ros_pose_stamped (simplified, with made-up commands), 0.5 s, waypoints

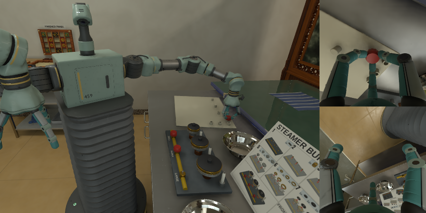R 368 -263 317, 0 0 -100, 0 100 0, 142, tips 0 -82 147, 71 41 147, -71 41 147. L 316 745 44, 0 0 -100, 93 38 0, 27, tips 0 22 145, 19 -12 145, -17 -11 144. Base. Camera 928 -228 641, -73 51 -45, 57 82 2
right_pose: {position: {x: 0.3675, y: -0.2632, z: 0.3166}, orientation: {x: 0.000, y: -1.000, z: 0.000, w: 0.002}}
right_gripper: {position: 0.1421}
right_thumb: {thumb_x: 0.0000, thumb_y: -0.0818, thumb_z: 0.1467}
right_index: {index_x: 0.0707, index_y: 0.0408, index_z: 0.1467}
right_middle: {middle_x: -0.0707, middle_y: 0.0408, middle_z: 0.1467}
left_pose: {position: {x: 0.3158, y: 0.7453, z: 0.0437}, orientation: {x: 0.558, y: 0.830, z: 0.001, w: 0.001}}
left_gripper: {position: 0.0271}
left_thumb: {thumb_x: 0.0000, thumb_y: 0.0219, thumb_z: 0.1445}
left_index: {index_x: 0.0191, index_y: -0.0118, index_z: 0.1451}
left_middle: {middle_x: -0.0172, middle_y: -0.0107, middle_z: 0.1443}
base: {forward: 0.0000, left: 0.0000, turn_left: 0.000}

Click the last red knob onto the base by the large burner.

right_pose: {position: {x: 0.3671, y: -0.2636, z: 0.3167}, orientation: {x: 0.000, y: -1.000, z: -0.001, w: 0.001}}
left_pose: {position: {x: 0.3612, y: 0.6209, z: 0.1010}, orientation: {x: 0.561, y: 0.828, z: -0.001, w: 0.003}}
left_gripper: {position: 0.0127}
left_thumb: {thumb_x: 0.0000, thumb_y: -0.0090, thumb_z: 0.1250}
left_index: {index_x: -0.0189, index_y: 0.0113, index_z: 0.1120}
left_middle: {middle_x: 0.0188, middle_y: 0.0113, middle_z: 0.1133}
base: {forward: -0.0004, left: 0.0001, turn_left: 0.000}
